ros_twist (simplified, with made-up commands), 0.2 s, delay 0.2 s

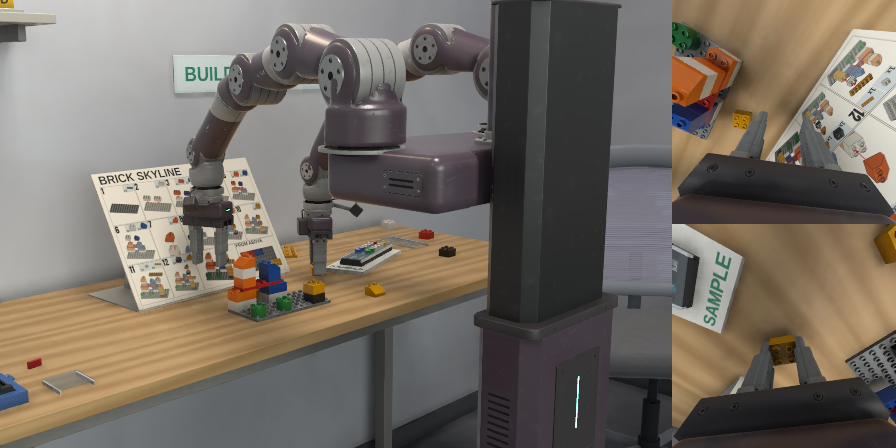R 546 -162 813, 1 1 -100, -85 53 0, 31. L 598 98 867, 0 0 -100, 92 38 0, 46. Base. Camera -775 1046 1261, 71 -68 -19, -69 -72 -1

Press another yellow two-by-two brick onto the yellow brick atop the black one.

right_twist: {linear: {x: -0.152, y: 0.158, z: 0.077}, angular: {x: -0.01, y: 0.02, z: -1.21}}
right_gripper: {position: 0.021}
left_twist: {linear: {x: 0.000, y: 0.000, z: 0.000}, angular: {x: 0.00, y: 0.00, z: 0.00}}
left_gripper: {position: 0.046}
cmd_vel: {linear: {x: 0.000, y: 0.000}, angular: {z: 0.00}}
